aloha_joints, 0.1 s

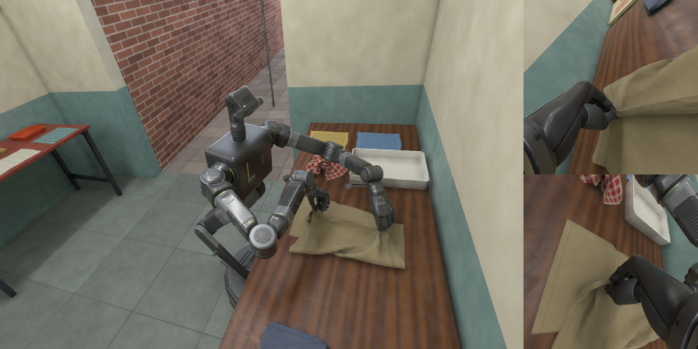R joints 79 23 -78 118 67 -76 10, 360 32 93, 10 -19 -98, 17 97 -17, 0, tips 16 47 121, 16 59 125, 3 54 124, -12 51 121, -28 53 109. L joints 67 26 -58 76 71 -54 -19, 625 63 69, 16 -10 -98, -56 81 -18, 0, tips 15 -47 122, 17 -57 126, 3 -53 124, -12 -49 121, -28 -51 109. Torso joints 251. Base. Camera 761 -824 986, -50 64 -58, 83 54 -13
[1.162, 0.457, -1.005, 1.322, 1.234, -0.950, -0.333, 0.00, 0.015, -0.047, 0.122, 0.017, -0.057, 0.126, 0.003, -0.053, 0.124, -0.012, -0.049, 0.121, -0.028, -0.051, 0.109, 1.371, 0.400, -1.369, 2.066, 1.172, -1.331, 0.179, 0.00, 0.016, 0.047, 0.121, 0.016, 0.059, 0.125, 0.003, 0.054, 0.124, -0.012, 0.051, 0.121, -0.028, 0.053, 0.109, 0.251, 0.000, 0.000, 0.000]

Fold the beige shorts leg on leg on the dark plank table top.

[1.116, 0.509, -0.975, 1.353, 1.276, -0.918, -0.378, 0.00, 0.019, -0.073, 0.107, 0.019, -0.037, 0.117, 0.004, -0.046, 0.121, -0.012, -0.049, 0.121, -0.027, -0.051, 0.109, 1.368, 0.295, -1.413, 2.013, 1.121, -1.357, 0.220, 0.00, 0.019, 0.072, 0.107, 0.020, 0.039, 0.117, 0.004, 0.047, 0.121, -0.012, 0.051, 0.121, -0.028, 0.053, 0.109, 0.251, 0.000, 0.000, 0.000]
